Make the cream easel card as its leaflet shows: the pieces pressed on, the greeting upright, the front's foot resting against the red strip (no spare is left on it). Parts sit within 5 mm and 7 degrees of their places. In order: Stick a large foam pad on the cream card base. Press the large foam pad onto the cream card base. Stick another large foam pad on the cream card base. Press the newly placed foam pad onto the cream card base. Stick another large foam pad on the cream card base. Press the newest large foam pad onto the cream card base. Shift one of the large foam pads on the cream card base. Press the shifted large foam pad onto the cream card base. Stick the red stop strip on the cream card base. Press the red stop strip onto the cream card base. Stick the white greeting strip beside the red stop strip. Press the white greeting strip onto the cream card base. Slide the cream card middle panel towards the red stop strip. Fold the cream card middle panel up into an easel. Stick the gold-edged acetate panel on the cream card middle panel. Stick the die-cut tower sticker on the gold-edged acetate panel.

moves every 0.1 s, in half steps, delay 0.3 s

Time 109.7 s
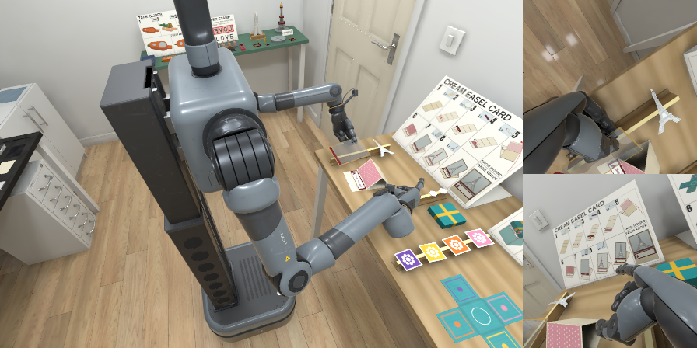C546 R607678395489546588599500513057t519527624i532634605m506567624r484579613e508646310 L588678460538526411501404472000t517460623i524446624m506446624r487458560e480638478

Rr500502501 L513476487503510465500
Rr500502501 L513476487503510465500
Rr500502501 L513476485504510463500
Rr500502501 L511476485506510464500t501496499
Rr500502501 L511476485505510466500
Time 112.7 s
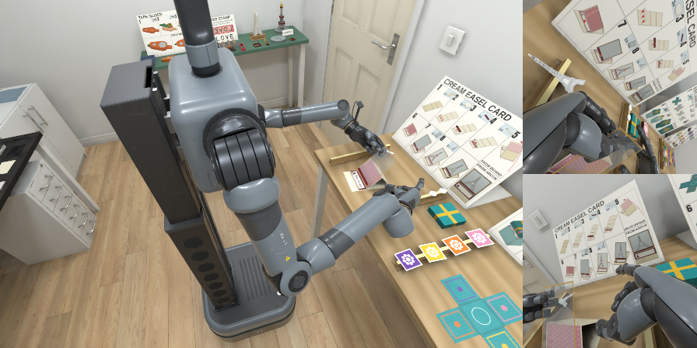C546 R607678395489546588599500513057t519527624i532634605m506567624r483599621e508646310 L604668430519498402424436487000t517460623i524446624m506446624r487458560e486643462

L504506501
L506508500
L508510501
L506510502
L504506501
hold
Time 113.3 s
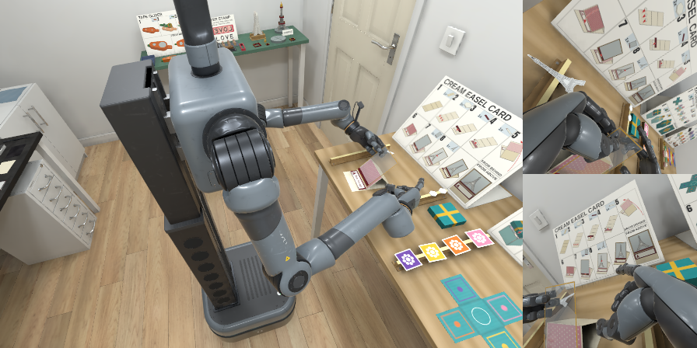C546 R607678395489546588599500513056t519528624i532634605m506567624r483599621e508646310 L605669430519498402424436487000t517460623i524446624m506446624r487458560e487643462

hold
hold
R494500504503504499500
R489498509505512497500 L498498499
R480494516506518496500
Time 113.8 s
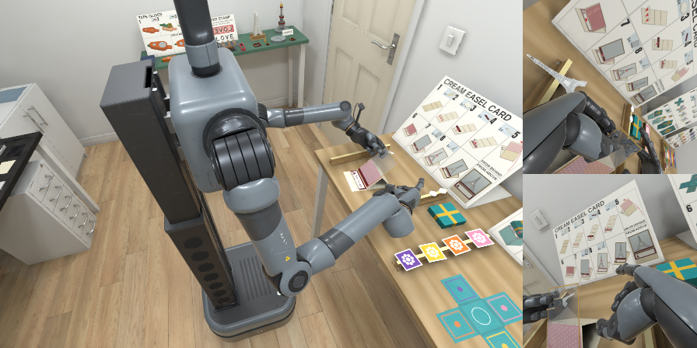C546 R607678395489546588599500513056t519528624i532634605m506567624r483599621e508646310 L606671430519498402424436487000t517460623i524446624m506447624r487458560e489643462

R475492523507524492500
R474492527507526492500e430520559
R477494532506522494500e440512558
R485496544506514496500e469506549
R492500554e492504544
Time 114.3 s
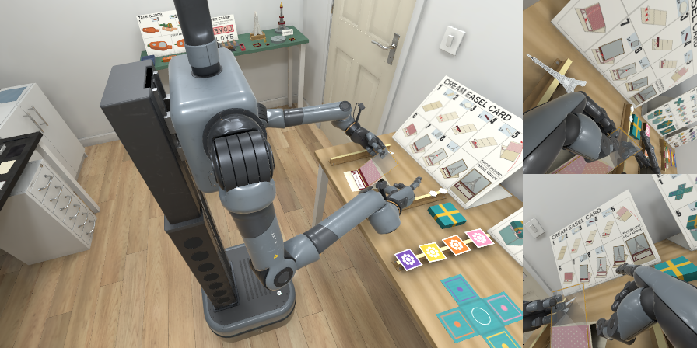C546 R603677398501542591600496500056t519528624i532634605m506567624r483599621e498650317 L606671430519498402424436487000t517460623i524446624m506447624r487458560e488643462

R495502551
R494500542
R495504528
R497508514
R501508504 Lt500495498m500501500
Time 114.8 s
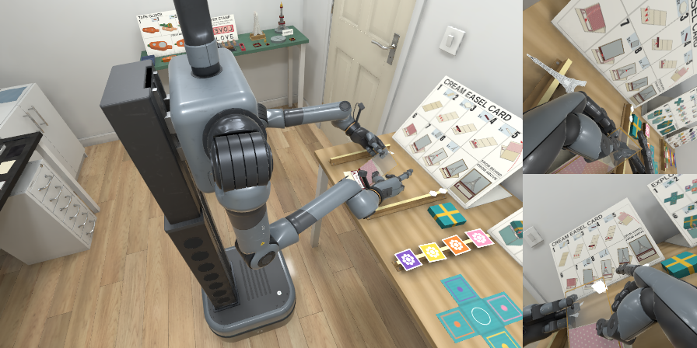C546 R600676410513539591599493489056t519528624i532634605m506567624r483599621e490652330 L606671430519498402424436487000t517460623i524446624m506447624r487458560e488643462

R500504500
hold
hold
R500504500
R500508500
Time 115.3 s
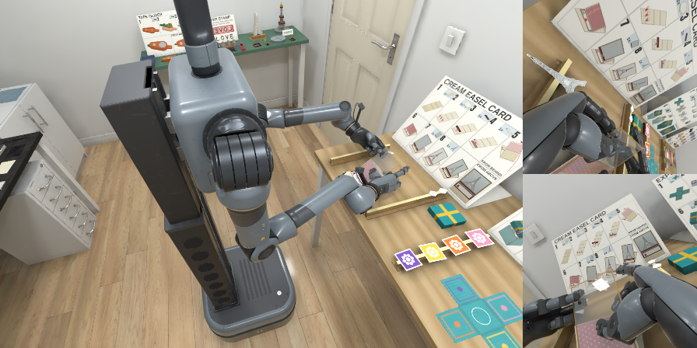C546 R600677414513539591599493489056t519528624i532634605m506567624r483599621e490652334 L606671430519498402424436487000t517460623i524446624m506446624r487458560e488643462

hold
hold
hold
R500502500
hold
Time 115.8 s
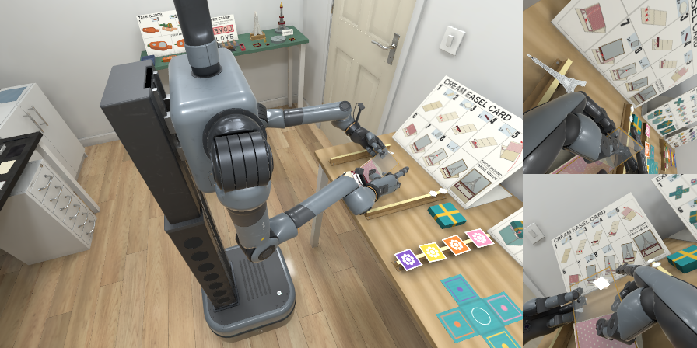C546 R600678414513539591599493489056t519528624i532634605m506567624r483599621e490652333 L606671430519498402424436487000t517460623i524446624m506446624r487458560e488643462

hold
hold
R500502500
hold
R500502500
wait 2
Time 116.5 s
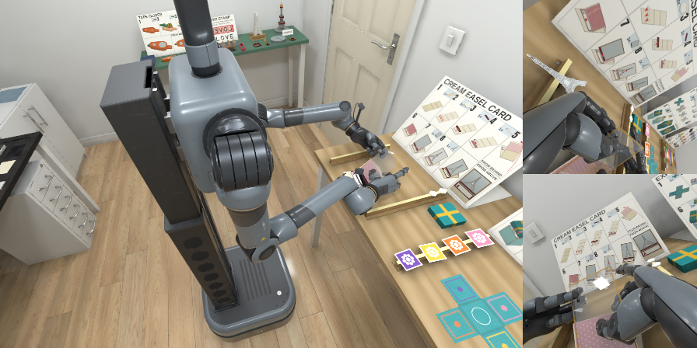C546 R600679414513539591599493489056t519528624i532634605m506567624r483599621e490652333 L606671430519498402424436487000t517460623i524446624m506446624r487458560e488643462

hold
R498502499
hold
R500502500
hold
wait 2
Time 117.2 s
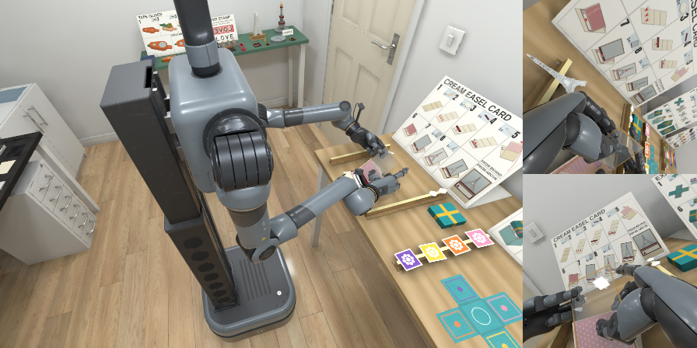C546 R600679414513539591599493489056t519528624i532634605m506567624r483599621e490652333 L606671430519498402424436487000t517460623i524446624m506446624r487458560e488643462

R500502500
hold
R500502500
hold
Rm500500501 Lt501496499m500502499
hold
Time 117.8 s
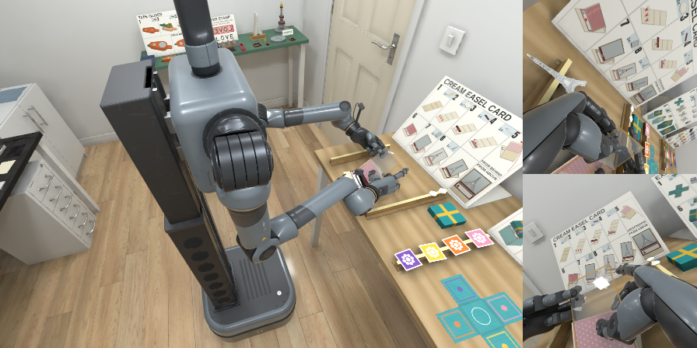C546 R600680414513539591599493489056t519528624i532634605m506567624r483599621e491652333 L606671430519498402424436487000t517460623i524446624m506446624r487458560e488643462

hold
R498502499m500499500
Rm500499499
R500502500m500498498
Rm500499498
Rm500499498
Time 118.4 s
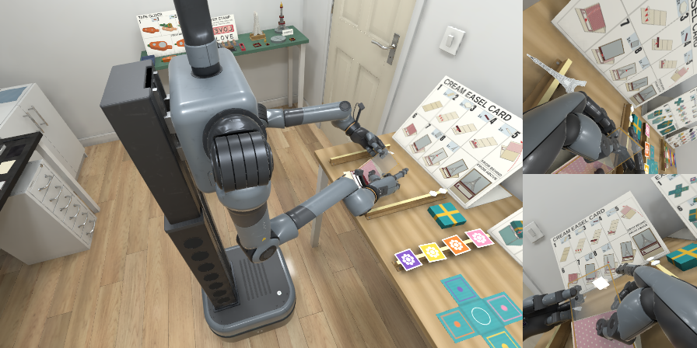C546 R600680414513539591599493489056t519528624i532634605m506567625r483599621e491652333 L606671430519498402424436487000t517460623i524446624m506446624r487458560e488643462

Rt500500499m500499499
Rm500498500
R500502500m500498501
Rt500501500m500496501
hold
Rm500497501
Rm500498500
Rm500499499
Rm500501498 Lt501496499i500501500
Rm500503499 Lt500499500m500501500
Rm500503499 Lt500501500i500499500m500499500
R500502500 Lt500501500i500499500m500498500
Rm500499500 Lt500502500i500498500m500497500
Rm500497501 Lt500503500i500497500m500497500
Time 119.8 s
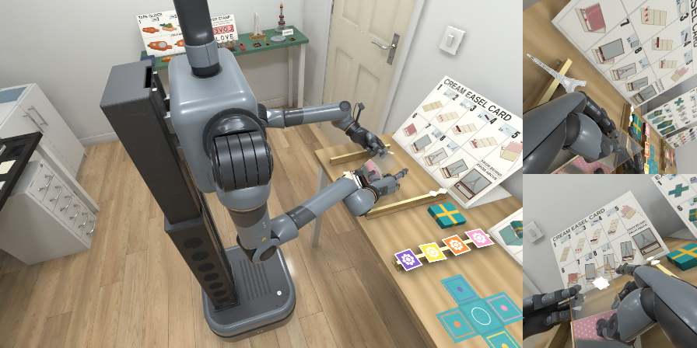C546 R600680414513539591599493489056t519528623i532634605m506568624r483599621e491652333 L606671430519498402424436487000t517461624i524446624m506446624r487458560e488643462

Rm500496501 Lt500506500i501494500m500492500r500500501
Rm500496501 Lt500511500i501488500m500488500r500501504
Rm500495500 Lt500513500i501487500m500487500r500501505
Rm500495499 Lr500501505
Rm500495498
Rm500498498
Rm500500498 Lr500500501
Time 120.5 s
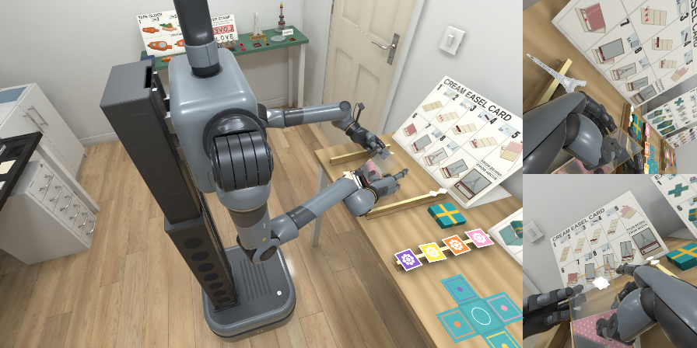C546 R600680414513539591599493489056t520528623i532634605m506567626r483599621e491652333 L606671430519498402424436487021t517471624i525434624m506434624r487459563e488643462

Rm500501498 L501500509
L499502521
L498502537
R500500500m500499501 L496498549
R500494500m500497501 L495486559
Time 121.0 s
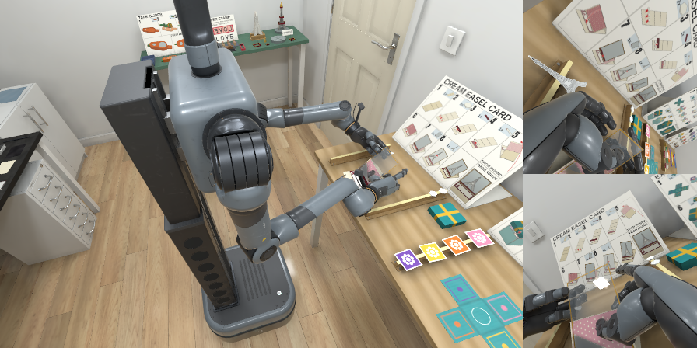C546 R600681414513539591599493489056t520528623i532634605m506567624r483599621e491652333 L606671431519498402424436487031t517477623i526430624m506430624r487460566e488643462

R501486498m500496501 L492474561
R502478488 L494472551
R502478475m500500501 L493476534
R504486457m500502500 L496486518
R506496443500498500500
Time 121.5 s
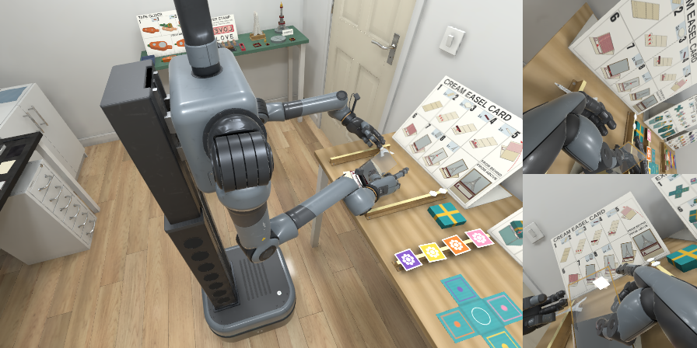C546 R600679414513539591599493489055t519528623i532634605m506566625r483599621e490652333 L604668444519498402424436487031t517477623i526430624m506430624r487460567e488641467

R513500443497490503500
R516502453494482506500
R518504464494478506500
R519506475494478506500
R516504482494482506500
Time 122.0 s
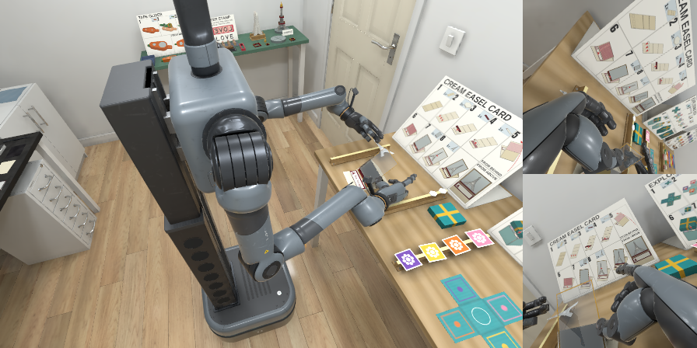C546 R601676401508541591600494494055t519529623i532634605m506566625r483599621e493651321 L603665449519498402424436487031t517477623i526430624m506430624r487460567e488640470

R511502487494488504500
R504500493497494503500
hold
hold
hold
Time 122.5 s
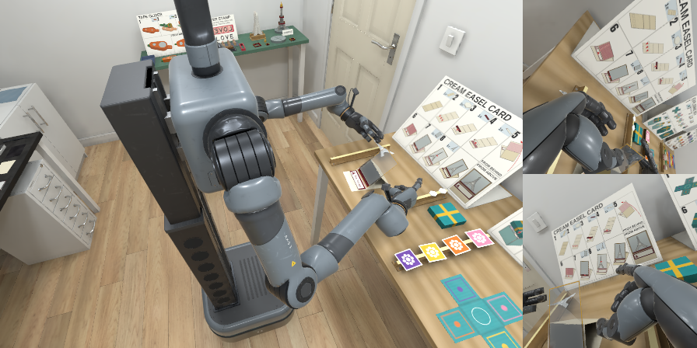C546 R605678396492545589600500510055t519529623i532634605m506566625r483599621e510643303 L604665449519498402424436487031t517477623i526430624m506430624r487460567e488640470

Lt500504501i501495502m500504498
Lt500515502i502483503m500516487
Lt500525501i502474501m500526469
Lt500528498i502474498m500520463
Lt500524496i502481496m500510469
Lt500514497m500502480
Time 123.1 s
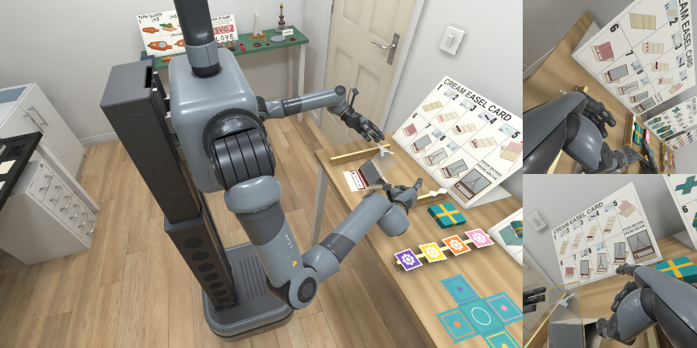C546 R605678396491545589600500510055t519529623i532634605m506566625r483599621e510642302 L604665449519498402424436487039t517485625i527419627m506440617r487460567e488640470

hold
Li500498500m500501494
Lt500493502i499504502
L501498503506502500500t500489502i498514502
L503498503510502501500i498516501
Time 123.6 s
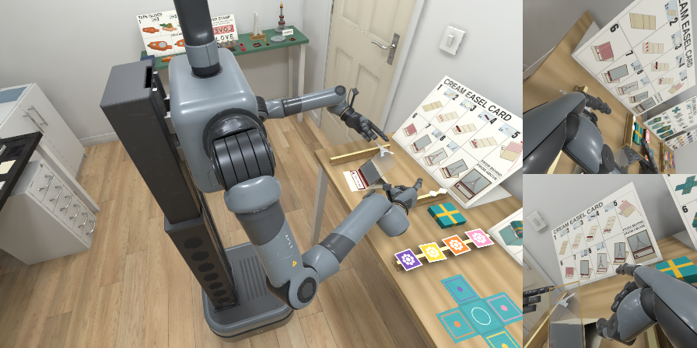C546 R605678396491545589600500510055t519529623i532634605m506566625r483599621e510642302 L604665449519498402424436487071t517513622i529395623m506456577r487460567e488640470

L504496506518500502500t500490500i499511499
L506494508527500503500t500490495i499508492
L505492510532502505500t500490492i499511486
L507492511534502505500t500489486i499511486
L507494511536500506500t500490487i499510490
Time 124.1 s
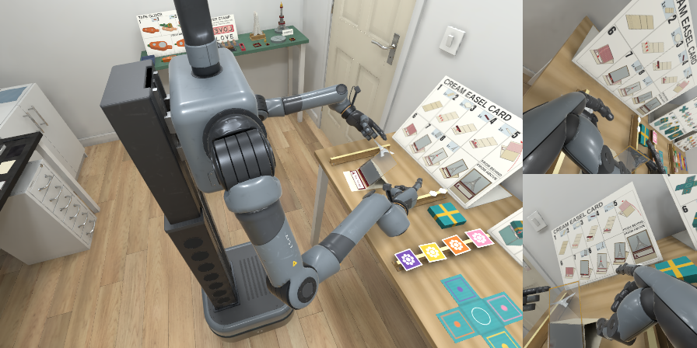C546 R605678396491545589600500510055t519529623i532634605m506566625r483599621e510642302 L604665450518509402425437481049t517500624i527411625m506456575r487460567e488639471

L509494511538500506500t500490491i499510496
L509492510537502504500t500490496i499509499
L509492510537502504500t500490499i499510500
L508494509538502506500t500489500i499505500
L508494509538502506500i499504500
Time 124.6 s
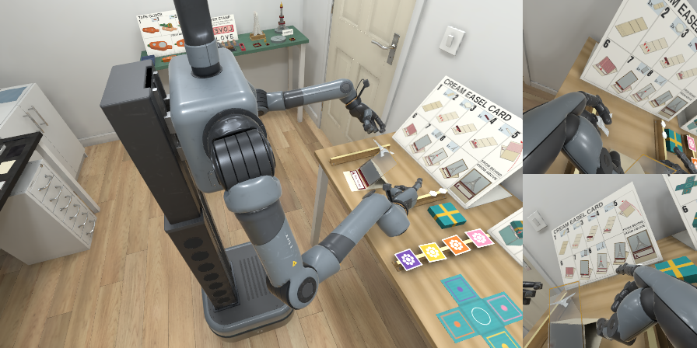C546 R605678396491545589600500510055t519529623i532634605m506566625r483599621e510642302 L606664453516541410428443461024t517483608i526428609m506456575r487460567e489636476

L508494509537502504500t501503499i500502499
L508494509537502504500t500506500i500501500
L508494509537500504500t500501500i500501500
L508496507536500506500
L510496508538502506500t500496500
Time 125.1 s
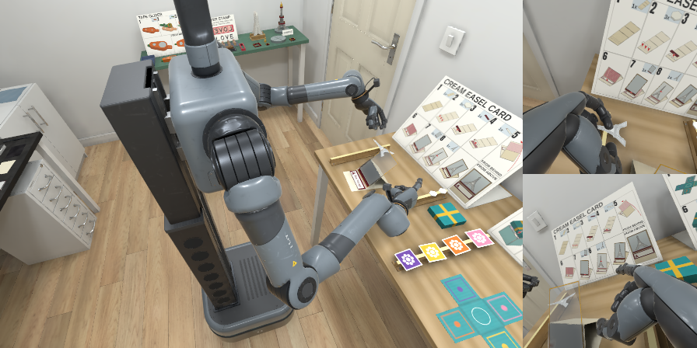C546 R605678395491545589600500510055t519529623i532634605m506566625r483599621e510642302 L608664456511570429429456445011t517474607i525436609m506456575r487460567e494631479

L510496508539502505500t500500499i500501500e526478504
L508498507537502504500t501498499i500503499m500500498r500500498
L508500509536502506500t500497500i500499500m500499500r500500501
L509516510538500506500t500498500i500501500m500500499r500500499
L510540508539500505500i500498500m500500501r500500501
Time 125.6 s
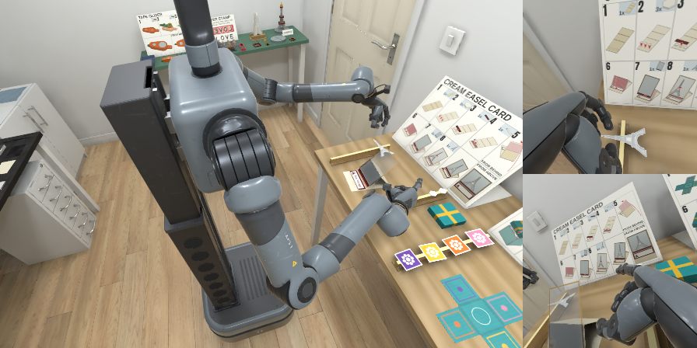C546 R605678395491545589600500510055t519529623i532634605m506566625r483599621e510642302 L611663460507590457430474433010t517473607i525437609m506456575r487460567e500626480

L511562506534502505500t500499500i500499500
L511572506530502504500
L508564507525500502500
L504546506516500501500
R498500499 L503524503508502501500
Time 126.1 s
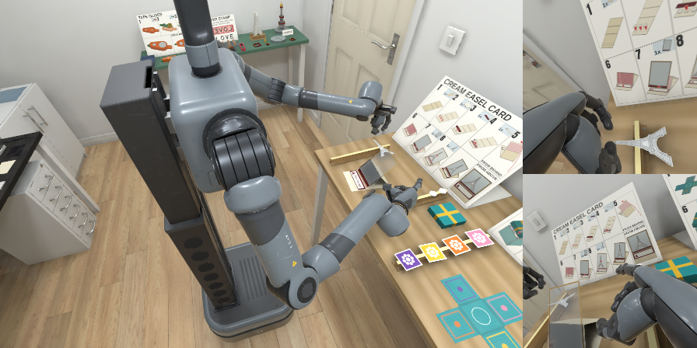C546 R605678395491545589600500510055t519529623i532634605m506566625r483599621e510642302 L613673463501599489430493429008t517471607i525437609m506456574r487460566e506624476

hold
hold
L498500499
hold
hold
L500510500
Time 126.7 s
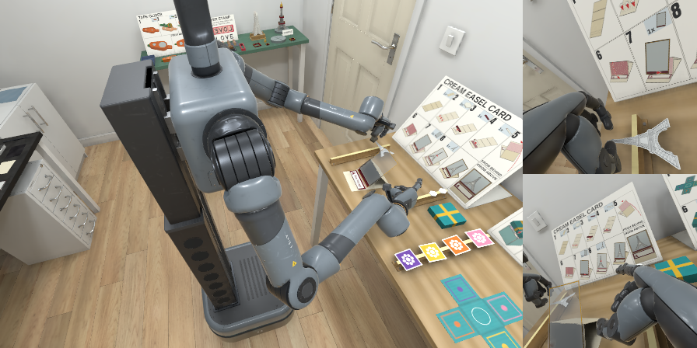C546 R605678395491545589600500510055t519529623i532634605m506566625r483599621e510642302 L614682464500600500429500429007t518470607i525437609m506456575r487460567e509625472

L501520503
L501526503
L501524503
L501520503
L502514501
hold
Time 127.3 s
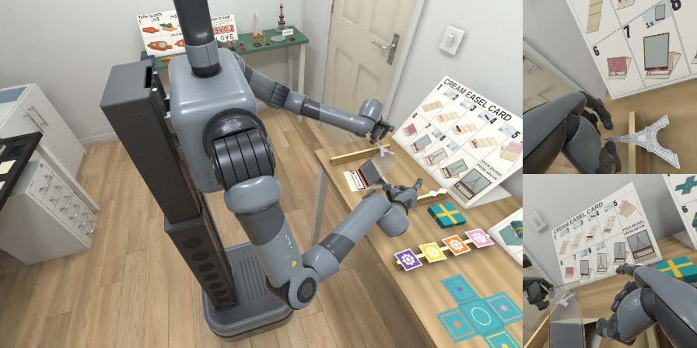C546 R605678395491545589600500510055t519529623i532634605m506566625r483599621e510642302 L614685465500600500429500429007t518470607i525437609m506456575r487460567e509626471

hold
hold
Lt500496500i500505500
hold
Lt500496500
Li500505500
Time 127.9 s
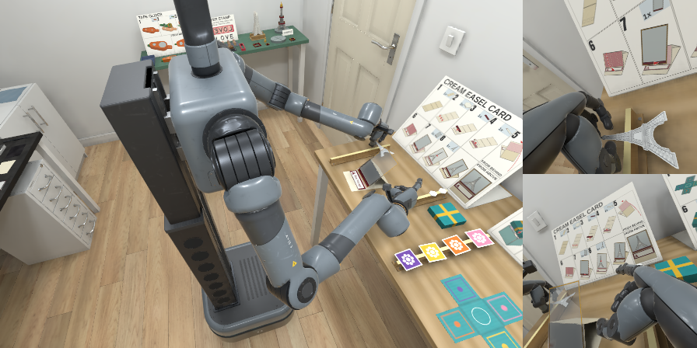C546 R605678395491545589600500510055t519529623i532634605m506566625r483599621e510642302 L615688465500600500429500429007t518470607i525437609m506456575r487460567e509626470

Lt500498500i500505500
Lt500498500
Lt500497500i500505500
Lt500496500i500504500
Lt500496500
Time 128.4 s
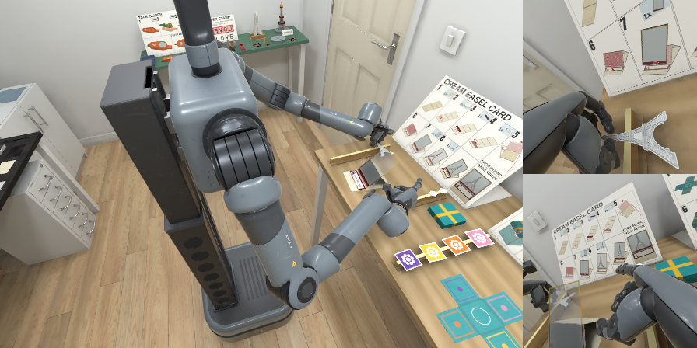C546 R605678395491545589600500510055t519529623i532634605m506566625r483599621e510642302 L615688465500600500429500429000t518466608i525444609m506456575r487460567e509626470

Lt500500499i500501499
Lt500499499i500502498m500500498r500500498
Lm500500497r500500497
L498496499t501498499i500504498
L498486499m500500497r500500497
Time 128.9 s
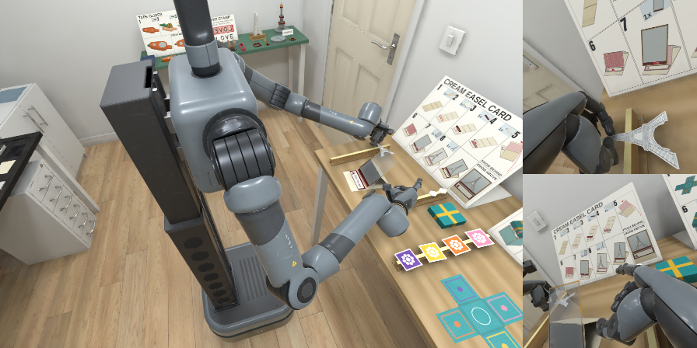C546 R605678395491545589600500510055t519529623i532634605m506566625r483599621e510642302 L615688465500600500429500429000t517463608i524447610m506456575r487460567e509626470

L498476499503500499500i500503499m500500497e499492515
L496464499503504499500r500499498
L492462499506512496500
L488466498509518492500
L484468497513524492500
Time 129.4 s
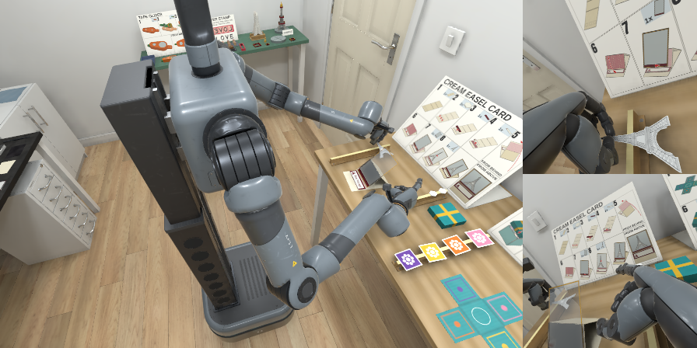C546 R605678395491545589600500510055t519529623i532634605m506566625r483599621e510642302 L614687465500600500429500429000t517462607i524449608m506456571r487460563e509626471

L482466496516530491500
L480466496516532491500
L480464497514532490500
L480466496515532488500
L479470493515532488500
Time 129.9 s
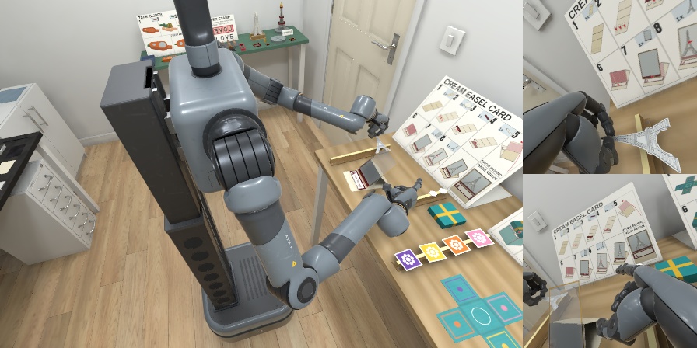C546 R605678395491545589600500510055t519529623i532634605m506566625r483599621e510642302 L611676464508599509418512444000t517463607i524449609m506456569r487459561e502625480

L477476486515532488500
L474482477516532489500e469486530
L474488470516532489500
L473494468516532491500
L471496467514532490500
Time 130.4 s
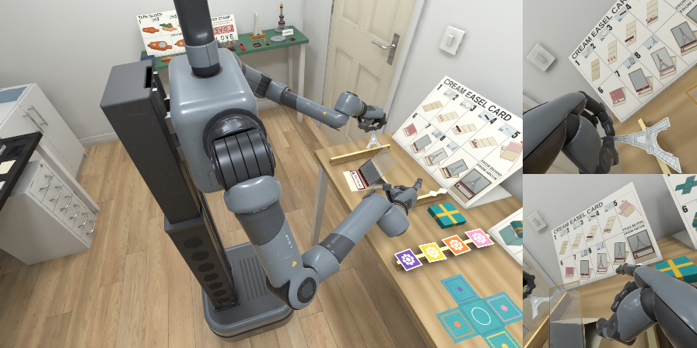C546 R605678395491545589600500510055t519529623i532634605m506566625r483599621e510642302 L606667463523596519408527473000t517463607i524449609m506456569r487459561e492623490

L473494468515532488500
L473494468515532488500
L471496467514532490500
L474494466516532489500
L473494468516532489500e480488514
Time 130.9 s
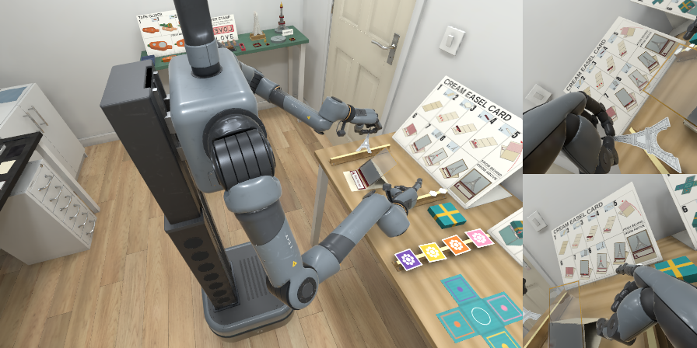C546 R605678395491545589600500510055t519529623i532634605m506566625r483599621e510642302 L599665454539589524408539507000t517463607i524449609m506456569r487459561e484620495

L473494468515532488500e480486514
L473494468514532490500
L476496465514532490500
L480500459515532488500
L487506449516532489500
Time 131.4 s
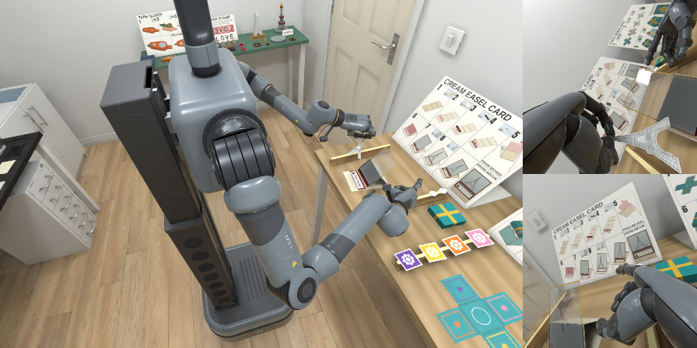C546 R605678395491545589600500510055t519529623i532634605m506566625r483599621e510642302 L592663445555580523419544539000t517463607i524449609m506456569r487459561e478618499

L496512435516532489500
L505514430514530490500
L506516432511528491500
L506512443511524493500e523516480
L503508459508516494500e520510486
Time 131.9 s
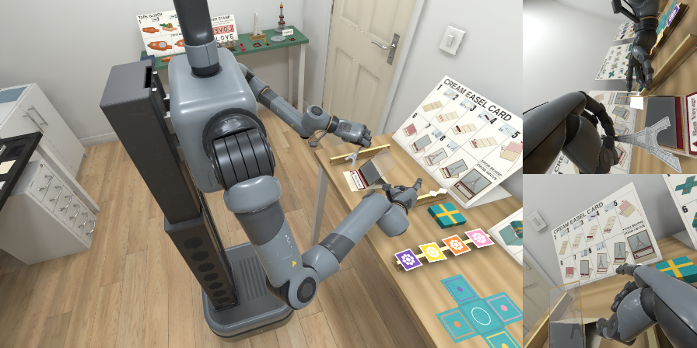C546 R605678395491545589600500510055t519529623i532634605m506566625r483599621e510642302 L588663434567572516437544564000t517463607i524449609m506456569r487459561e476620498

L501504477504510495500e511506491
L499504489e503504497
Le501502498
hold
hold
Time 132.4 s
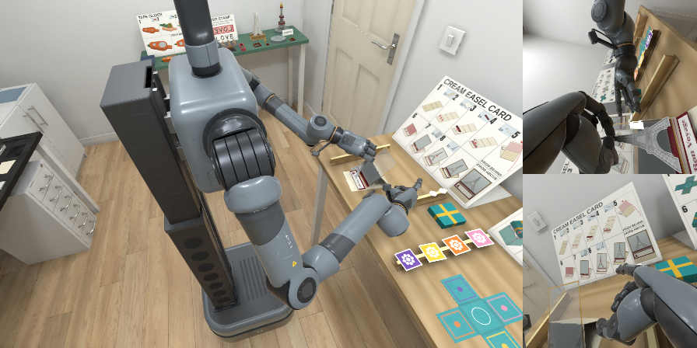C546 R605678395491545589600500510055t519529623i532634605m506566625r483599621e510642302 L590666418575565508456541580000t517463607i524449609m506456569r487459561e481624493

L512502502501500504500
L527504503502498507500
L539508503501494509500
L545512505500494513500
L543512504501496511500
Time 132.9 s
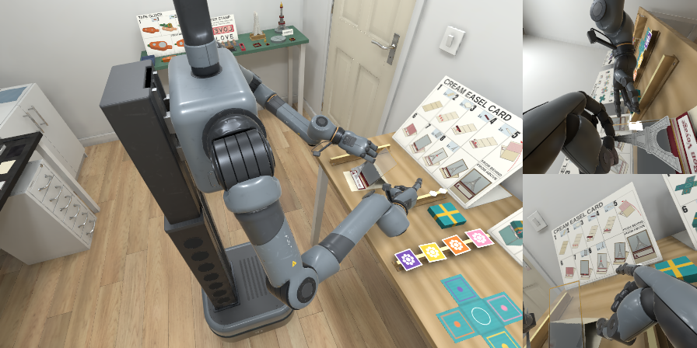C546 R605678395491545589600500510055t519529623i532634605m506566625r483599621e510642302 L592666418574566508456540581000t517463607i524449609m506456569r487459561e482624493

L535512503502496507500
L522512503501498503500
L514510503
hold
hold
